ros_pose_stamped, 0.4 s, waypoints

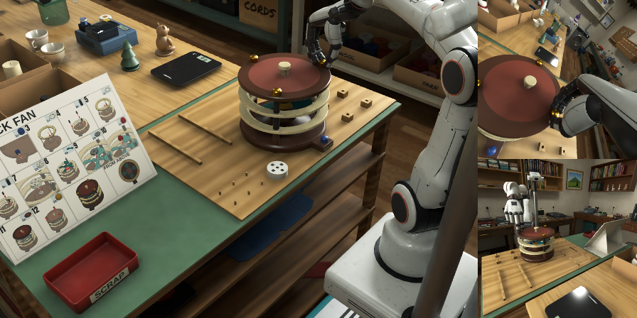R 503 -199 217, -1 -2 -100, 98 -19 0, 16, tips 22 49 176, 33 87 178, 9 87 177, -14 58 84, -30 58 76. Base. Camera -240 860 883, 56 -54 -62, -71 -70 -3
pose: {position: {x: 0.5033, y: -0.1993, z: 0.2166}, orientation: {x: 0.772, y: 0.635, z: -0.008, w: 0.004}}
gripper: {position: 0.0162}
thumb: {thumb_x: 0.0220, thumb_y: 0.0493, thumb_z: 0.1759}
index: {index_x: 0.0334, index_y: 0.0867, index_z: 0.1777}
middle: {middle_x: 0.0090, middle_y: 0.0869, middle_z: 0.1775}
ring: {ring_x: -0.0137, ring_y: 0.0578, ring_z: 0.0844}
little: {little_x: -0.0302, little_y: 0.0576, little_z: 0.0758}
base: {forward: 0.0000, left: 0.0000, turn_left: 0.000}

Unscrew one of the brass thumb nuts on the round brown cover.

pose: {position: {x: 0.5037, y: -0.2000, z: 0.2173}, orientation: {x: 0.595, y: 0.804, z: -0.004, w: 0.002}}
gripper: {position: 0.0018}
thumb: {thumb_x: 0.0223, thumb_y: 0.0578, thumb_z: 0.1729}
index: {index_x: 0.0324, index_y: 0.0816, index_z: 0.1759}
middle: {middle_x: 0.0089, middle_y: 0.0805, middle_z: 0.1749}
ring: {ring_x: -0.0147, ring_y: 0.0588, ring_z: 0.0804}
little: {little_x: -0.0302, little_y: 0.0586, little_z: 0.0728}
base: {forward: -0.0001, left: -0.0002, turn_left: 0.000}
